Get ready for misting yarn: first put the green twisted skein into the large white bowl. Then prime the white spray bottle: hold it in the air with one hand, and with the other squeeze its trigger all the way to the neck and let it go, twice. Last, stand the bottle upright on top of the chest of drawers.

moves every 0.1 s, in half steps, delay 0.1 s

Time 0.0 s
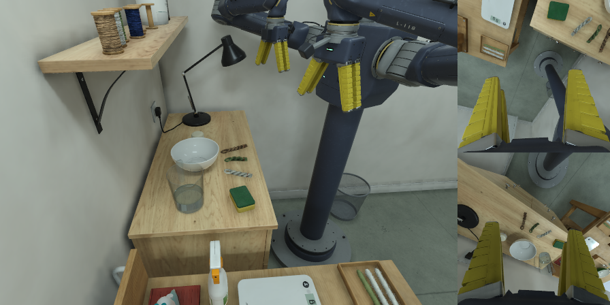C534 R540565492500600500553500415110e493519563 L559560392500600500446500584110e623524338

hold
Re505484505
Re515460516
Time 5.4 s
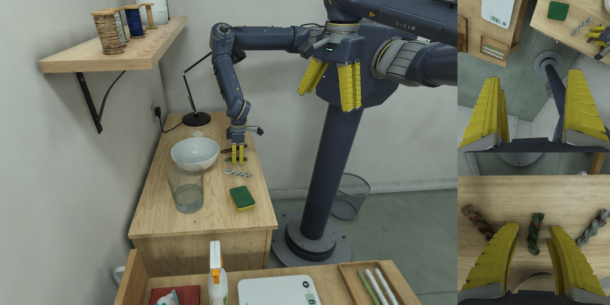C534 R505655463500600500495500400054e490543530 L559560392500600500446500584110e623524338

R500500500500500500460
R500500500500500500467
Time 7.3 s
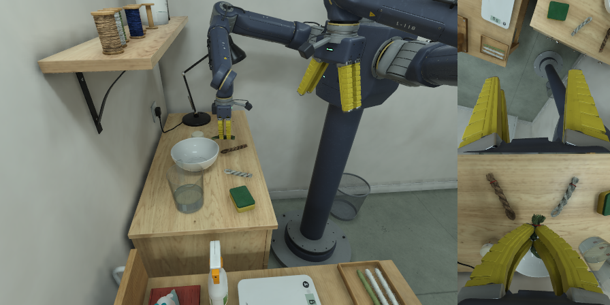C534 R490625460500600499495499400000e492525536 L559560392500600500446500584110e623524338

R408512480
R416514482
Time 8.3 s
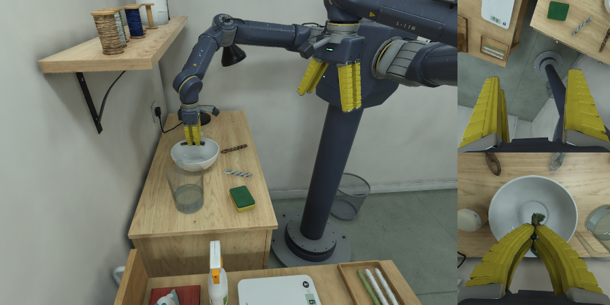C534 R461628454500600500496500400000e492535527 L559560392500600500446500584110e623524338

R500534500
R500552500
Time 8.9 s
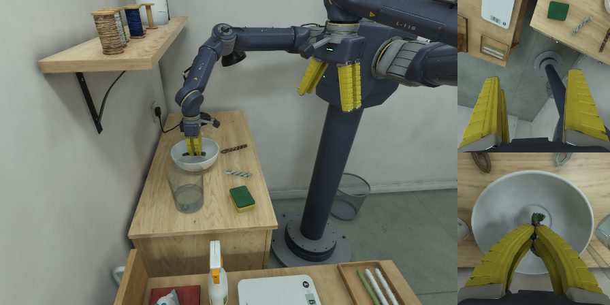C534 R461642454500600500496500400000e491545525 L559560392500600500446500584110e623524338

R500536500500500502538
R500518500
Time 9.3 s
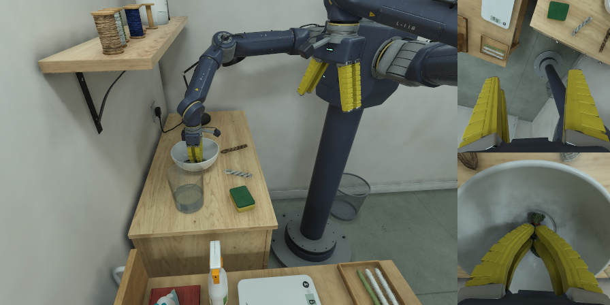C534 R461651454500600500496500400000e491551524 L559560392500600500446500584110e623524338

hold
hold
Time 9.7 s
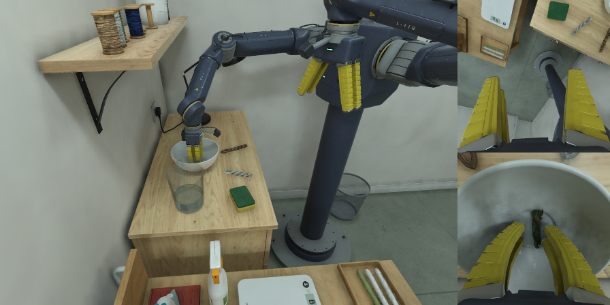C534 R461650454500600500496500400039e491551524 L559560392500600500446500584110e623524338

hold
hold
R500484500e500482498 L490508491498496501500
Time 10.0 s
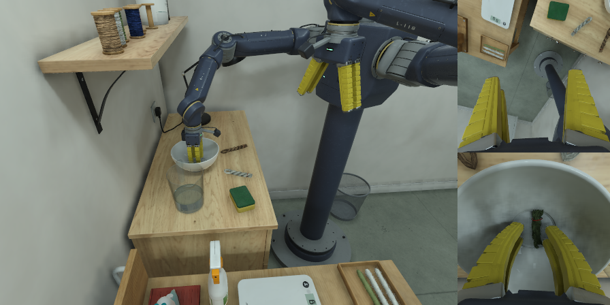C534 R461650454500600500496500400039e491551524 L559560392500600500446500584110e623524338

R500464500 L476518480496490501494
R500440500 L460530468493482503500
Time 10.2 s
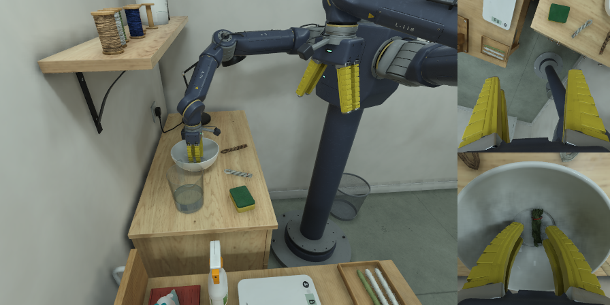C534 R461648454499600500496500400039e491549524 L557562390500600499444501583110e623524338

R500422500500500498500 L444538458490478506488
R505410495499502494500 L435544452490474506500
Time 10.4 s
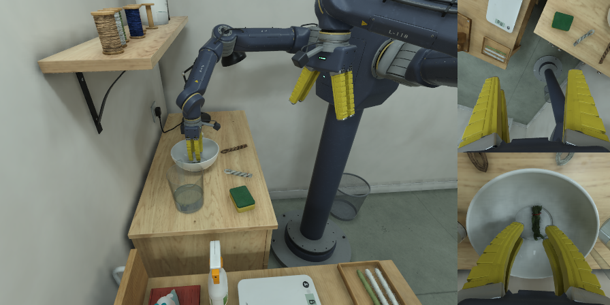C534 R461641454499600500496500400039e491544525 L552565386499600496438502579108e621525339

R511408486496504489505 L432548447488472507490
R526420467489508475500 L431550445488472507500
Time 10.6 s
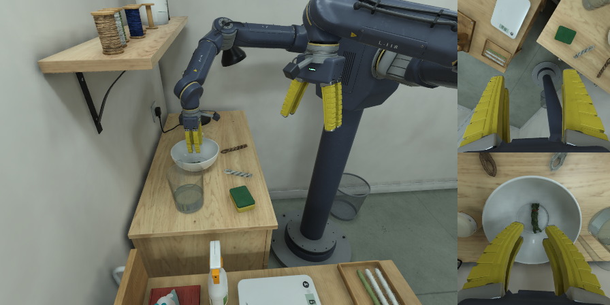C534 R462630453502600499495499400039e492538526 L545570381498600493430504572096e618527339

R540436452484514461511 L430550447488472507494
R547458441482516455500 L430550447488470507500
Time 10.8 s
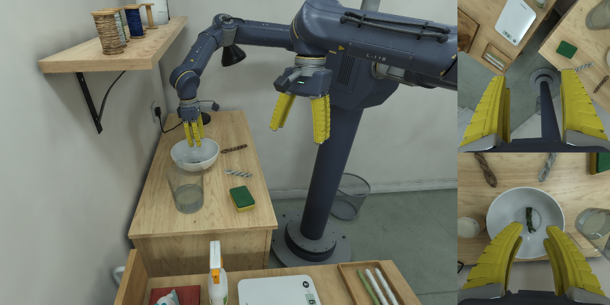C534 R466622449513599494490495401047e492535527 L538576375497599488423505564092e614529339

R550472438480516452505 L430548447486470509495
R552478438480516452500 L431548445486472509500
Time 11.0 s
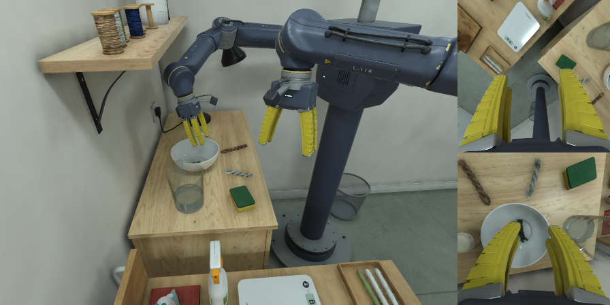C534 R471617442529595486483491402055e492537525 L530582369496599483416506554087e610531340

R552480438480518452504 L429548444488472507494
R552480436480518452500 L430550447488472507500e449534517
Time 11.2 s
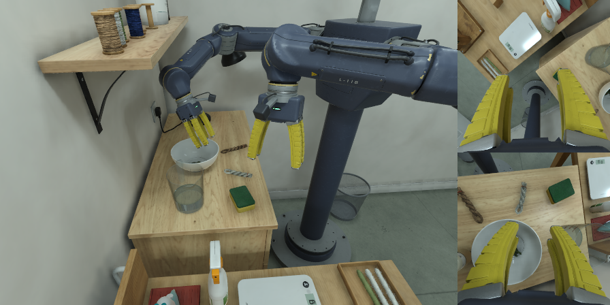C534 R476615436544587477475488404060e492543522 L522587362496597478411506544082e605534341

R550482438478518452505 L430550447486472507494
R550480436478518452500 L431550445486470509500
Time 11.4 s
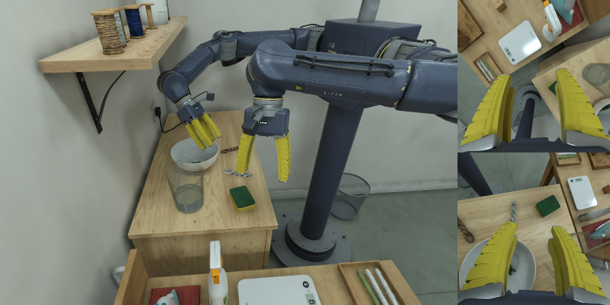C534 R482612429557576468466486407065e493549520 L515592357497596474406506534077e599537343

R550480438478518452504 L430550447488470509494
R550480438480518452500 L430548447488472509500
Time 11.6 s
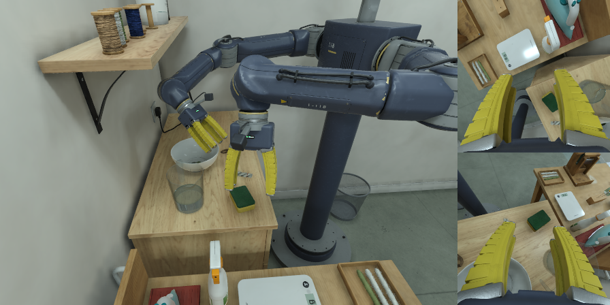C534 R487610422567562459458486410071e493555518 L507598350498595469403505522071e593540346

R550480438480518452505 L430548447486472507495
R550478438478518452500e512566491 L435546452488474507500
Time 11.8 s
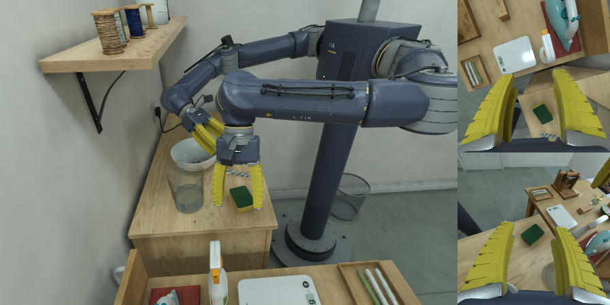C534 R493607415574546450450488414076e494562516 L500603344499594465401504511066e587544349

R547478439478518452504 L444540458488478507500e445522541
R542480444481518457500 L458528468490484506500e457512533
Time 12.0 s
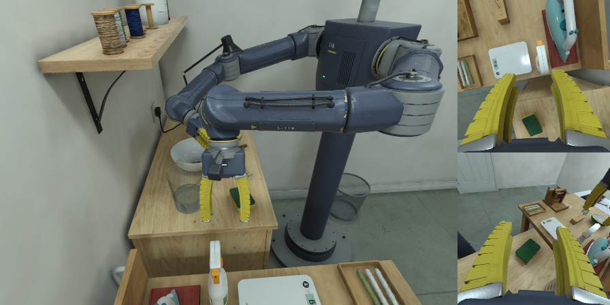C534 R498604408577529443443491419081e496569515 L493609339502592461400502501064e579547354

R536482451484516461500 L472516479493490504500
R529488464486512470500 L486508490
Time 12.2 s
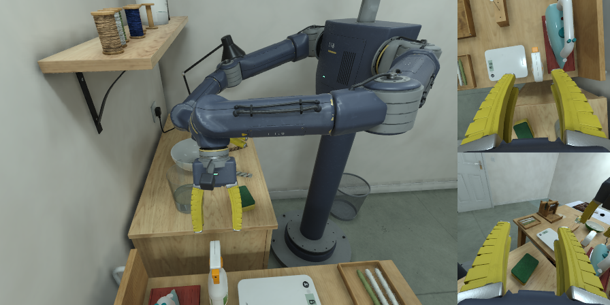C534 R502602402576513437437496423083e498576514 L489611336503591459400501496064e574549358

R520494476490508481500 L495502497500498502497
R509496488496504491500
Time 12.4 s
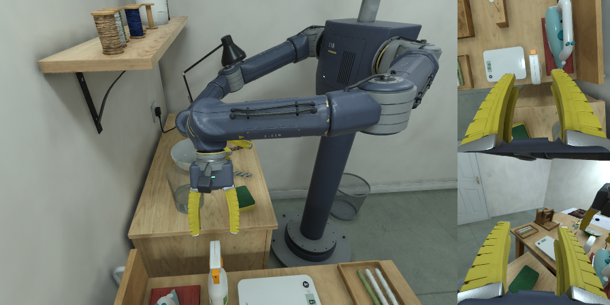C534 R505601399575503434434499425083e499582513 L488612335503591458400500494064e572549359

L500500502
hold
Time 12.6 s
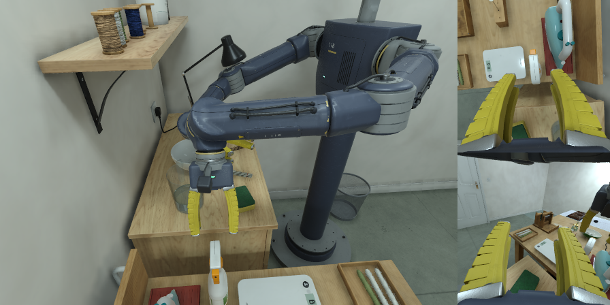C534 R506600398574500433433500426083e500584513 L488612335503591458400500494062e572550359

hold
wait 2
L499514496
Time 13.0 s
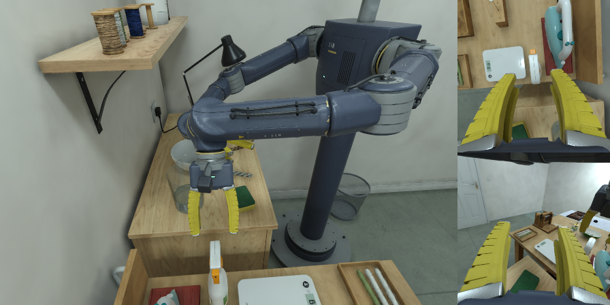C534 R506600398574500433433500426083e500584513 L488612335502591458400500494062e572550359

L500528492
L500540490
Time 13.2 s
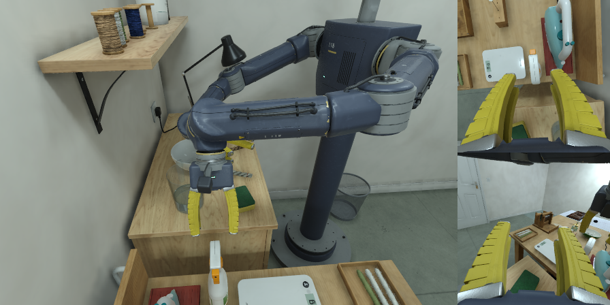C534 R506600398574500433433500426083e500584513 L488613335502591458400500494062e572550359

L499546487
L499550485
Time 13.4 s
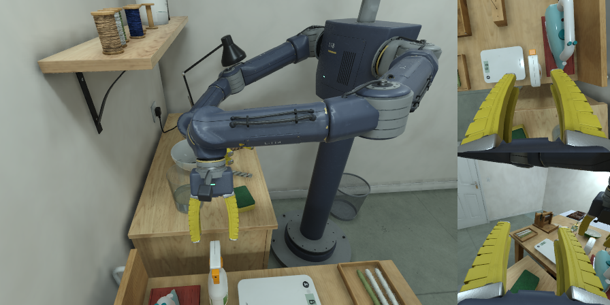C534 R506600398574500433433500426083e500584513 L488617334502591458400500494062e572553360

L499548485
L501540488
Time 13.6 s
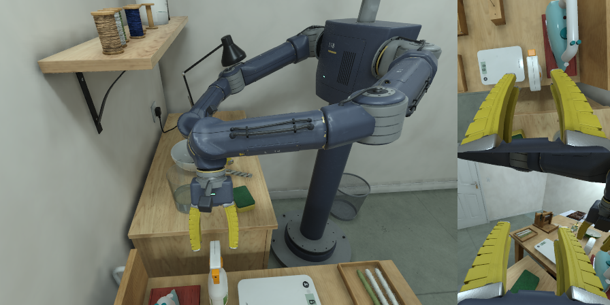C534 R506600398574500433433500426083e500584513 L488623332503591458400500494062e571556360

L500528492498502501500
L501514496
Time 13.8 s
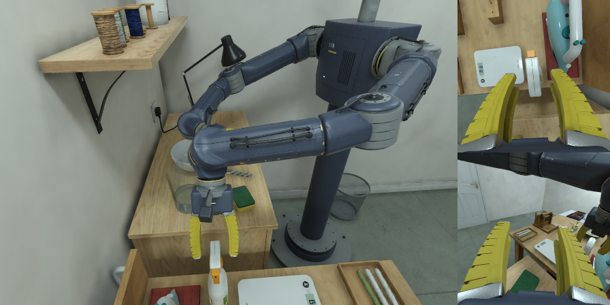C534 R506600398574500433433500426083e500584513 L488627331503591458400500494062e571559361

L500502498500500500500
hold
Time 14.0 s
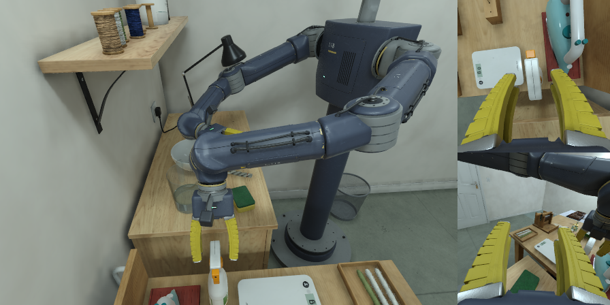C534 R506600398574500433433500426083e500584513 L488629330502590457400500495062e571560361

L500500502500500500460
L500500500500500500460
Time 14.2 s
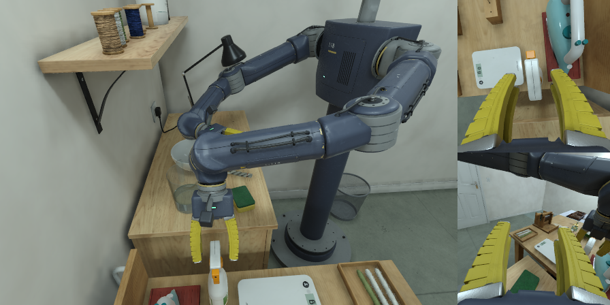C534 R506600398574500433433500426083e500584513 L488629330502591458400500495062e571560361

L500500500500500500460
hold
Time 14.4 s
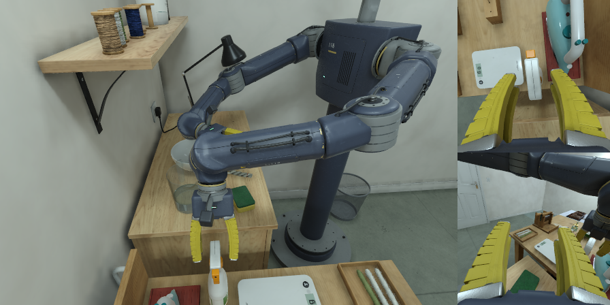C534 R506600398574500433433500426083e500584513 L488629330502591458400500495062e571560361

L500500500500500500460
L500500498500500500460
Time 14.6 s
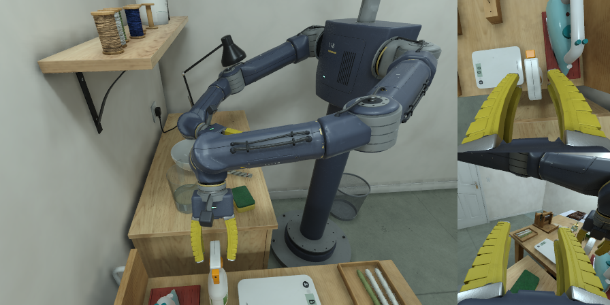C534 R506600398574500433433500426083e500584513 L488629330502591458400500495045e571560361

L500500500500500500468
hold
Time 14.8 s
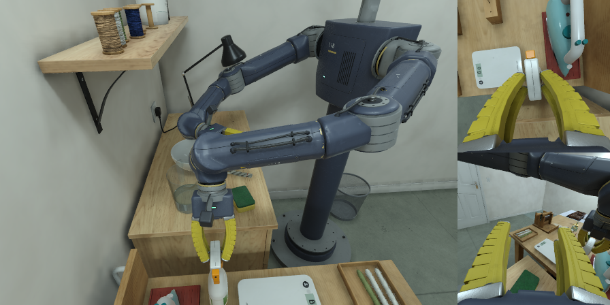C534 R506600398574500433433500426083e500584513 L488629330502591458400500495024e571560361

hold
hold
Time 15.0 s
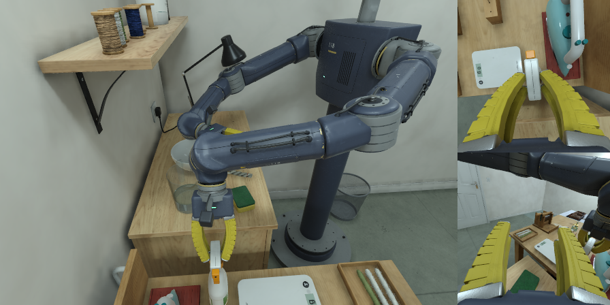C534 R506600398574500433433500426083e500584513 L488629330502591458400500495024e571560361

hold
hold
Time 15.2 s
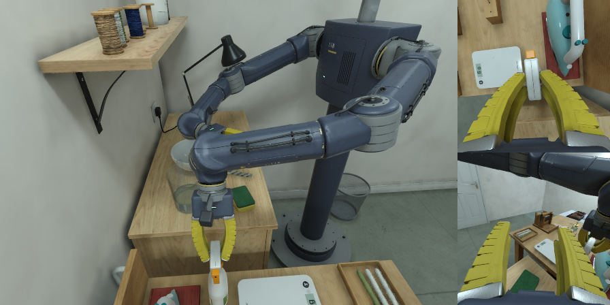C534 R506600398574500433433500426083e500584513 L488629330502591458400500495022e571560361

hold
hold
